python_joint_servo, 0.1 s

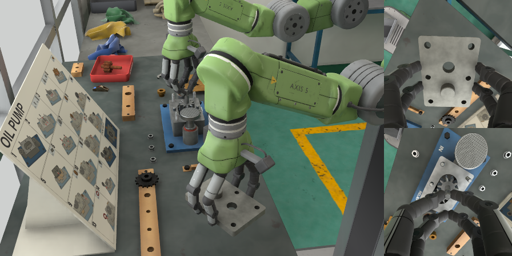R joints -12 -12 84 44 110 159 90, 500 -110 123, 0 0 -100, 85 52 0, 4, tips 18 -10 146, 18 10 146, -18 5 146, -18 -5 146. L joints 16 -21 87 49 67 -156 -94, 467 308 108, 0 0 -100, 82 57 0, 78, tips 19 47 147, 18 -46 147, -18 -46 147, -18 47 147. Torso joints 825. Base. Camera 584 834 606, -10 -84 -54, -99 12 -2
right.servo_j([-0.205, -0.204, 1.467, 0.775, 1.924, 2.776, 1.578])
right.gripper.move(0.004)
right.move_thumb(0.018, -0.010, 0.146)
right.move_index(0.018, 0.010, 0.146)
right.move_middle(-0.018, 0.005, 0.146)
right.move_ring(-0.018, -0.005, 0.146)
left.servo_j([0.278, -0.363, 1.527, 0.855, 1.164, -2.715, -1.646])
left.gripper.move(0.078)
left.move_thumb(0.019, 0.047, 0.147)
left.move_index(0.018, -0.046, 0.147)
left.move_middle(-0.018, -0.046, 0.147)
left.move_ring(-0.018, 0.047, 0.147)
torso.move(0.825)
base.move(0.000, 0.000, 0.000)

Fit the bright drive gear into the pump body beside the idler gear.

right.servo_j([-0.204, -0.208, 1.444, 0.797, 1.943, 2.756, 1.595])
right.gripper.move(0.000)
right.move_thumb(0.018, 0.007, 0.138)
right.move_index(0.018, -0.015, 0.133)
right.move_middle(-0.018, -0.016, 0.133)
right.move_ring(-0.018, 0.017, 0.133)
left.servo_j([0.278, -0.364, 1.529, 0.855, 1.165, -2.715, -1.646])
left.gripper.move(0.063)
left.move_thumb(0.019, 0.022, 0.144)
left.move_index(0.018, -0.009, 0.139)
left.move_middle(-0.018, -0.004, 0.137)
left.move_ring(-0.018, 0.002, 0.137)
